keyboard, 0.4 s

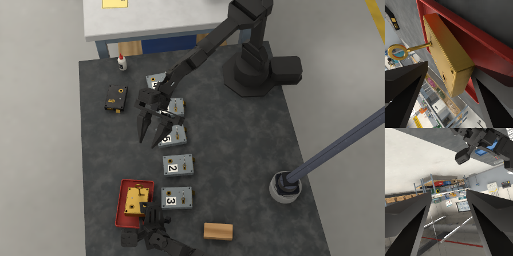R -107 1119 543, -37 43 -82, 85 -20 -49, 38. L -136 1351 412, -48 57 66, -4 74 -67, 46. Camera 1400, 2 89 46, 100 -2 0

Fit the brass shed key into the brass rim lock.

L> a2 r56 s27 i1 q1 j1 x1
